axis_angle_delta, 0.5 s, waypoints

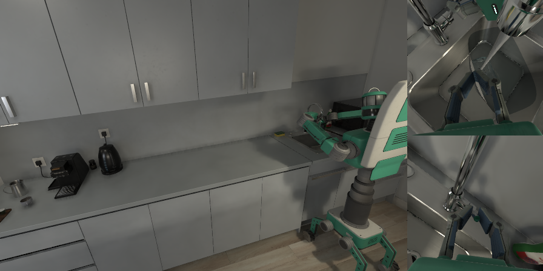R 768 -231 124, 85 17 -50, 33 -90 27, 12. L 625 -121 123, 35 -50 -80, -66 -73 17, 4. Base. Camera -873 1449 876, 90 -23 -37, -28 -96 -7

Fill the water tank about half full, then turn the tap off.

right position: -0.2 -0.2 -0.2; rotation: -0.10 0.93 -0.37 0.4; gripper: 0.0
left position: -0.1 0.0 0.1; rotation: -0.98 0.20 0.01 0.3; gripper: 0.0
base: 0.0 0.0 0.0
